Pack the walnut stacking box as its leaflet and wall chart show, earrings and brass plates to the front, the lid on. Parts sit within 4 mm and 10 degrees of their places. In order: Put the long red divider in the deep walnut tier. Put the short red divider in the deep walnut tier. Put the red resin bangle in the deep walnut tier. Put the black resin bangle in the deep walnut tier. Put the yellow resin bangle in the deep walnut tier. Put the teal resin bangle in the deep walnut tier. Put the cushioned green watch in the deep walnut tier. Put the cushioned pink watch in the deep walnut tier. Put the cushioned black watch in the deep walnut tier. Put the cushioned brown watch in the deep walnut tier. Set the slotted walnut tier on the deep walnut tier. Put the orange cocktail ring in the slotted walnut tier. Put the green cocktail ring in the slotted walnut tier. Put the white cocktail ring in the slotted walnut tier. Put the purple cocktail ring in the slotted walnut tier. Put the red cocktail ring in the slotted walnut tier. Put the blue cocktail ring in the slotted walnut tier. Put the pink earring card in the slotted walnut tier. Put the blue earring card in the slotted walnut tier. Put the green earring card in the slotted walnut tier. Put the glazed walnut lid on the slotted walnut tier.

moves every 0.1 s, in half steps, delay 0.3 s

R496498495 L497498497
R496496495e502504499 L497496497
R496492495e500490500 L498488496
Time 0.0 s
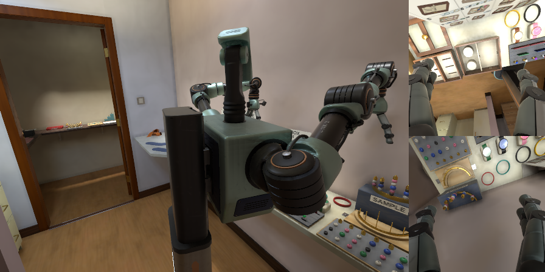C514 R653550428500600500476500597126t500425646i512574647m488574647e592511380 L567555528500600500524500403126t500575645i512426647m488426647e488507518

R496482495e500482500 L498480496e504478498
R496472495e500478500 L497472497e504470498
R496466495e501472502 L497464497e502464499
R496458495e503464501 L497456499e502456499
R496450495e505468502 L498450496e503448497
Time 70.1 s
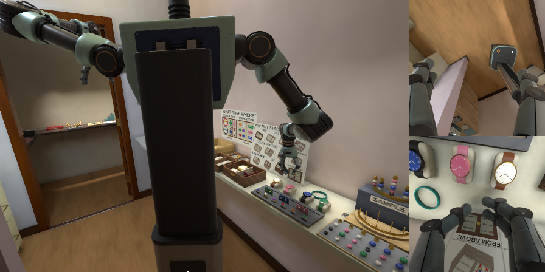C514 R610615480507600493435509576016t500483645i512516646m488516647e595528408 L361484503500600500600500495126t500575645i512426647m488426647e347436426

R565510431505512504500
R560510437505510504500
R549510448504508502500
R540510457504506502500
R527510469501504502500
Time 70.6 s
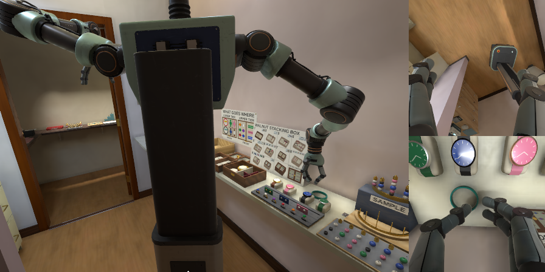C514 R629617460502600498444503583016t500483645i512516646m488516647e606513400 L361484503500600500600500495126t500575645i512426647m488426647e348436426

R517510480501504502500
R507506490
hold
hold
R500516497499500498500
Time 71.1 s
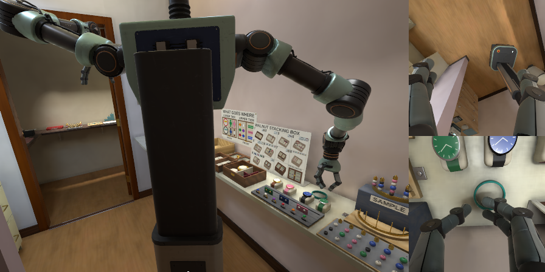C514 R637621452499600501449499586016t500483645i512516646m488516647e606511399 L361484503500600500600500495126t500575645i512426647m488426647e348436426

R500536497
R499546498
R500542500
R499534498
R499522498
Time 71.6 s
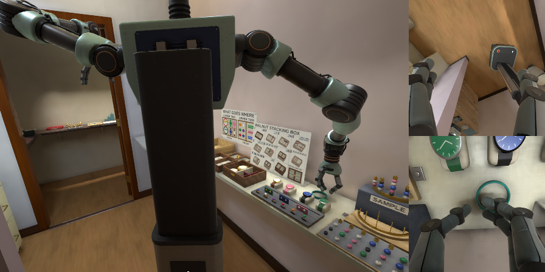C514 R638627452500600500449500586016t500483645i512516646m488516647e602518401 L361484503500600500600500495126t500575645i512426647m488426647e348436426

R500510497
hold
hold
hold
Rt500505500i500496500m500495500
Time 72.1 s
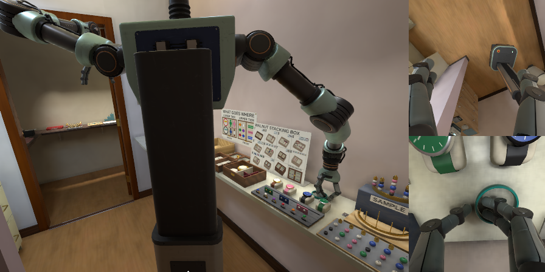C514 R638633452500600500449500586016t500483645i512516646m488516647e598524404 L361484503500600500600500495126t500575645i512426647m488426647e348436426

hold
Rt500505500i500496500m500495500
Rt500505500i500496500m500495500
Rt500505500i500496500m500495500
Rt500500499i500496500m500499500
Rt500503498i500498499m500497498
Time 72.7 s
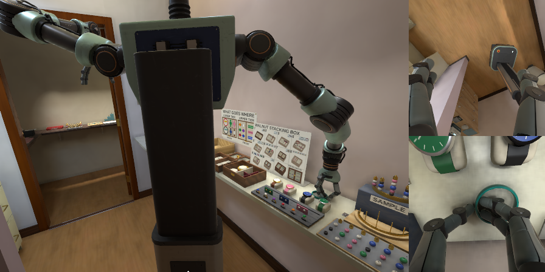C514 R638633452500600500449500586007t500488645i512512646m488512647e598524404 L361484503500600500600500495126t500575645i512426647m488426647e348436426

R499500498t500508496i500495498m500494497
Rt500514494i500492496m500491496
Rm500491496
R499492498i500491496
R499478498m500490496
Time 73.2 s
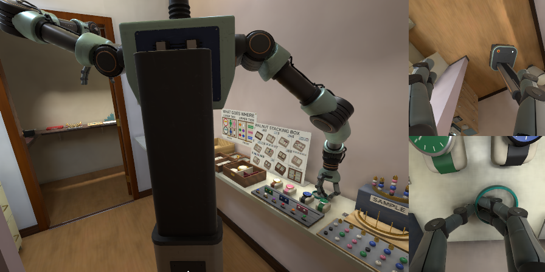C514 R638633452500600500449500586003t500490645i512510646m488509646e598524404 L361484503500600500600500495126t500575645i512426647m488426647e348436426

R492462506500498500500
R476450518499494498500
R453448533497488500500
R432452549496484498500
R419460559496482498500
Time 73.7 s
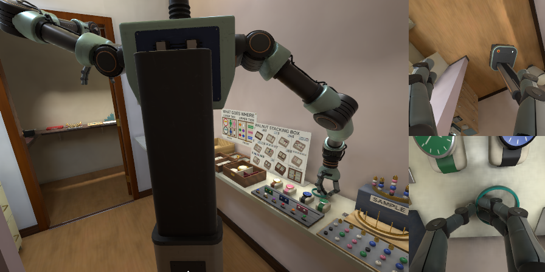C514 R636627453500600500448500585002t500491645i512510646m488509646e602518401 L362484503500600500600500495126t500575645i512426647m488426647e348436426

R414466565496482498500
R412472566496480498500
R414478565498480497500
R411482565498480497500
R413484564496480495500
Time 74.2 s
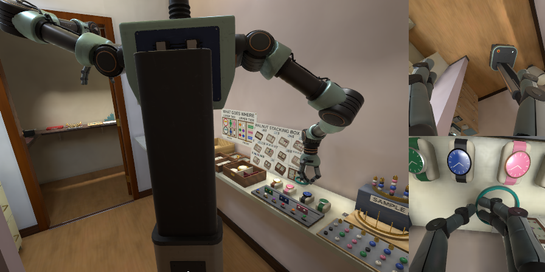C514 R614616469503600496434505575002t500491645i512510646m488509646e600521402 L361484503500600500600500495126t500575645i512426647m488426647e348436426

R409486566496480495500
R409488566496480495500
R411490568496480495500
R411492568496480495500
R411494565496480495500
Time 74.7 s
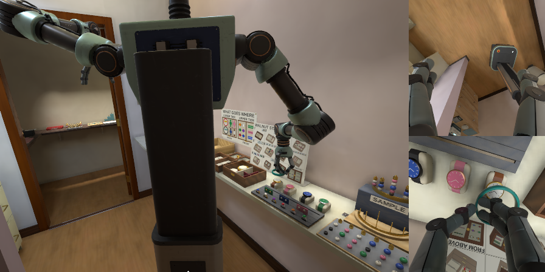C514 R593612486508600494423510562002t500491645i512510646m488509646e580540413 L361484503500600500600500495126t500575645i512426647m488426647e348436426

R411494565498480497500
R409496566498478497500
R411498565498480494500
R417500560498482494500
R423502558499482496500
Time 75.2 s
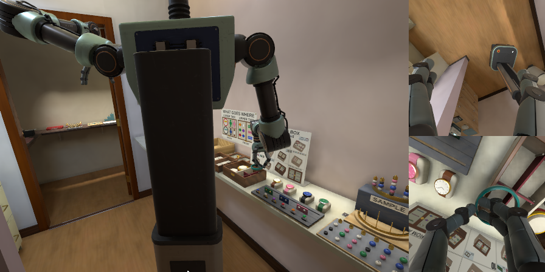C514 R566611506513599493412515544002t500491645i512510646m488509646e553549431 L361484503500600500600500495126t500575645i512426647m488426647e347436426

R435504549500484497500
R445504539500488497500
R459506529500490497500
R472508519502492499500
R486506511
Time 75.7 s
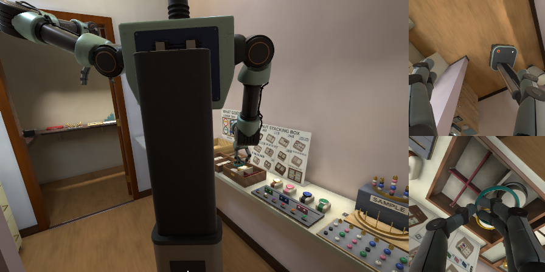C514 R548611520518598494407519531002t500491645i512510646m488509646e535546445 L361484504500600500600500495126t500575645i512426647m488426647e347437426

R495502504500498500500
Rm500492497
hold
hold
hold
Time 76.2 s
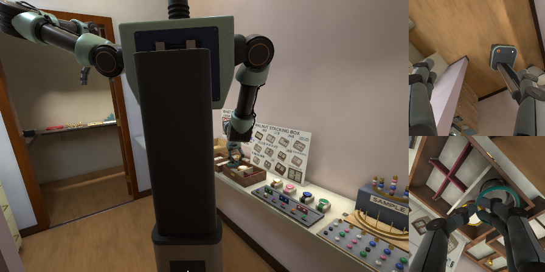C514 R542613524520598495406521526002t500491645i512510646m488509646e531544448 L361484503500600500600500495126t500575645i512426647m488426647e347437426

hold
R505500496
hold
hold
hold
R500512497498502494500
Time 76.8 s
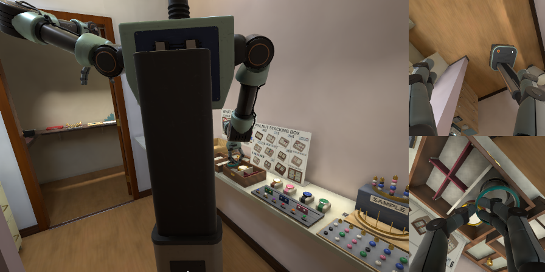C514 R543613524520598495406520527002t500491645i512510646m488509646e532545448 L361484503500600500600500495126t500575645i512426647m488426647e347437426

R500528497496502491500
R499536498497500492500
R500536497499500496500
R502528499
R503518498500500500500
R502508496
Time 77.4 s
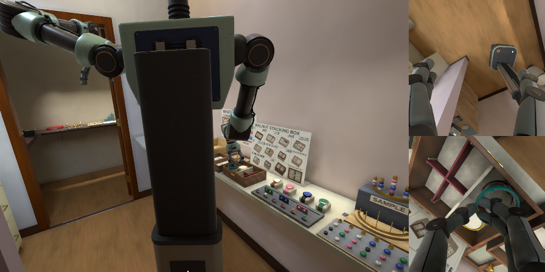C514 R543620524525596492407526527002t500491645i512510646m488509646e530543451 L361484504500600500600500495126t500575645i512426647m488426647e347437426

hold
hold
hold
hold
R502498499
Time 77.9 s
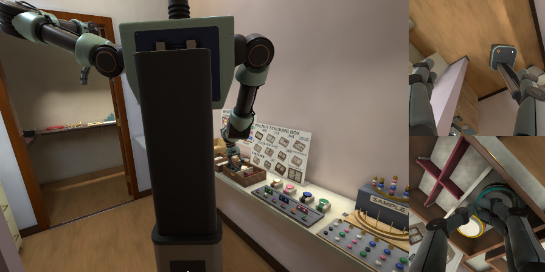C514 R543623523525596492407527527002t500491645i512510646m488509646e531543452 L361484503500600500600500495126t500575645i512426647m488426647e347437426

R500498500
hold
Rt500511495i500490495
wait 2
Rt500506497i500495498m500496498
Rt500501500i500500501m500499500
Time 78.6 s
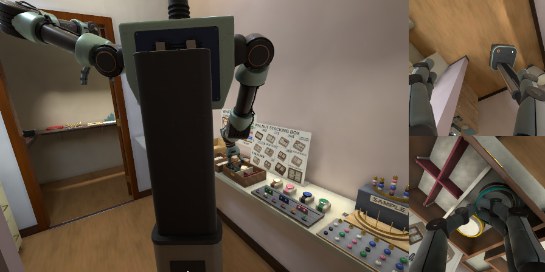C514 R543623524525596492407527527002t500490645i512509646m488509646e531542452 L361484503500600500600500495126t500575645i512426647m488426647e347437426

Rt500499500i500502500m500501500
Rt500497500i500503500m500503500
Rt500496500i500504500m500504500
Rt500496500i500504500m500504500
Rt500497500i500502500
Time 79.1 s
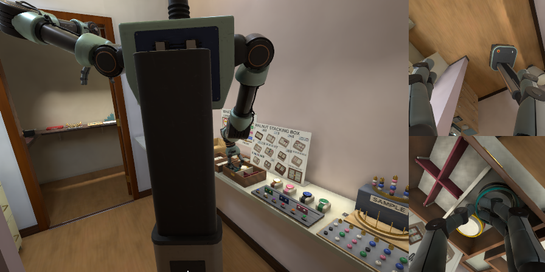C514 R543623524525596492407527527007t500488645i512512646m488512647e531542452 L361484503500600500600500495126t500575645i512426647m488426647e347437426

Rt500498500i500501500m500502500
Rt500498500i500501500
Rm500501500
R503492498
R503480498
R500464497
R500450497
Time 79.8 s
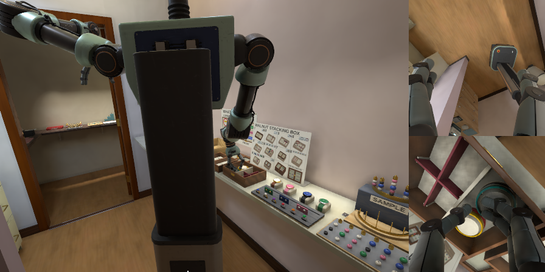C514 R543622524525596492407527527015t500483645i512515646m488515647e531542452 L361484503500600500600500495126t500575645i512426647m488426647e347437426

R502450496
R503456498
R502470499
hold
hold
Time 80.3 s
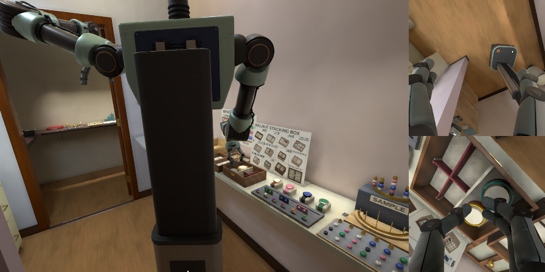C514 R543610524525596493407526527015t500483645i512516646m488515647e529544449 L361484503500600500600500495126t500575645i512426647m488426647e347437426

hold
R510490487500496500500t500492500i500509500m500509500
R522484473501490502500t500489500i500512500m500512500
R537486457501482504500i500510500m500510500
R551490444501476504500
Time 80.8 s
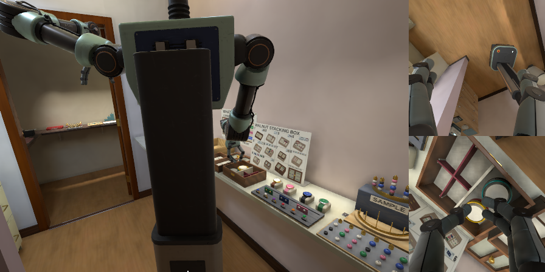C514 R543609523525596492407526526018t500482645i512517646m488517647e529544448 L361484504500600500600500495126t500575645i512426647m488426647e347436426

R563496430501470504500
R569498423500466507500
R572500420500464507500
R572502420499464506500
R574504419498464507500
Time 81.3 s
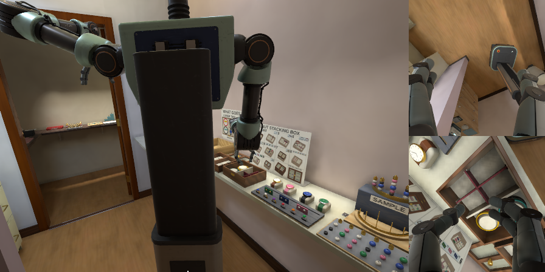C514 R557607508522598499402522503038t500472645i512527646m488527647e541550428 L361484503500600500600500495126t500575645i512426647m488426647e347436426

R572504420499464508500
R574506419498464507500
R574508416498464507500
R573508417498464507500
R573506417498464507500
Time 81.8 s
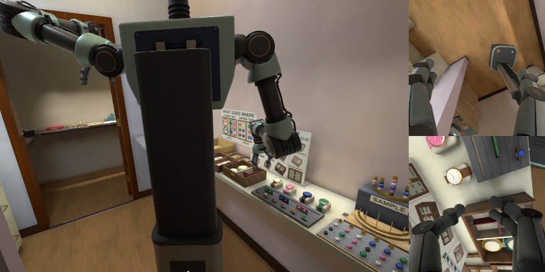C514 R578608485515599505407515467038t500472645i512527646m488527647e569545405 L361484503500600500600500495126t500575645i512426647m488426647e347436426

R572506420496464508500
R571508421495464506500
R571510421496464505500
R572510420496464505500
R571510421495464506500
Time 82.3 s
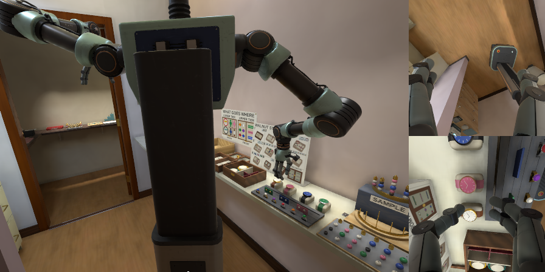C514 R595611465508600505421509440038t500472645i512527646m488527647e600517391 L361484503500600500600500495126t500575645i512426647m488426647e348436426

R569512423494466505500
R563512427495468504500
R556512435497470502500
R549510445497474502500
R541510454497480502500
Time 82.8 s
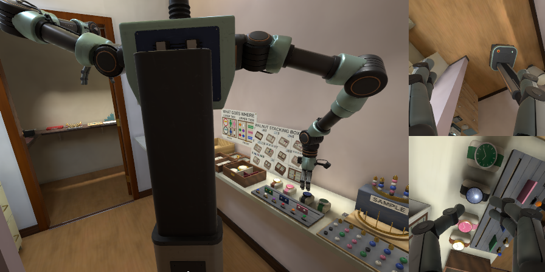C514 R613614445502600502444503417038t500472645i512527646m488527647e614491397 L361484503500600500600500495126t500575645i512426647m488426647e348436426

R527512467496486501500
R518512477497490500500
R507506490
hold
hold
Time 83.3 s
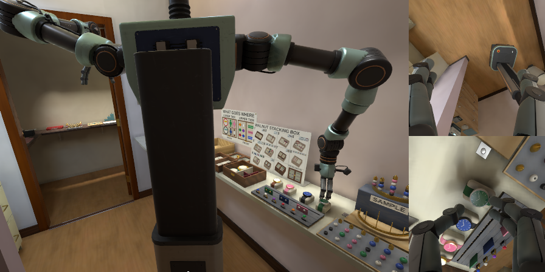C514 R623617434500600500459500409038t500472645i512527646m488527647e614490395 L362484503500600500600500495126t500575645i512426647m488426647e348436426

R499500498
hold
R500504497
R499514498
R497524500
R497526500
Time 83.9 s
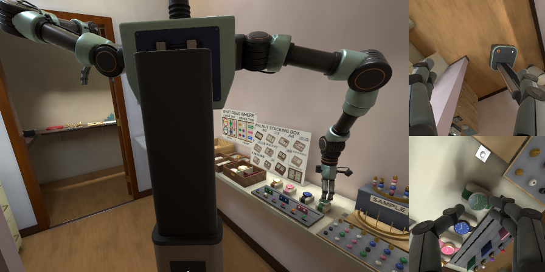C514 R623618434500600499459500409038t500472645i512527646m488527647e613492394 L361484503500600500600500495126t500575645i512426647m488426647e348436426

R498522497
R498516497500500500500
R499510498
hold
hold
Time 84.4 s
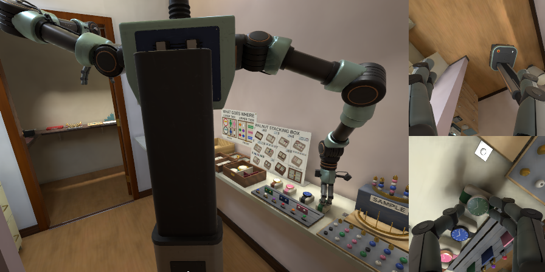C514 R623624434500600499459500409038t500472645i512527646m488527647e607502389 L361484503500600500600500495126t500575645i512426647m488426647e348436426

hold
Rt500504500i500496500m500496500
hold
Rt500505500i500496500
Rt500505500i500499500m500496500
Rt500502500i500501500m500496500
